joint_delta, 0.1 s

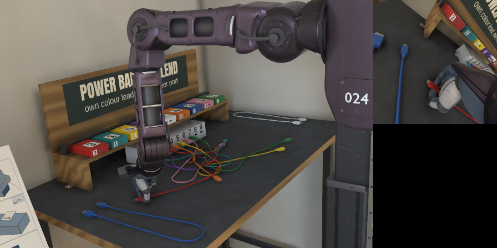R joints -5 98 -77 104 -144 47 -6, 80 -566 838, 0 0 -100, -49 -87 0, 5, tips 14 27 91, 15 52 92, 5 37 63, -8 34 56, -18 33 50. Torso joints 752. Base. Camera 756 123 1322, -76 -59 -29, -59 80 -9

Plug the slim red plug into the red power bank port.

R500500500499500499500501t500500500i500500500m500500500r500500500l501500500 B500500500
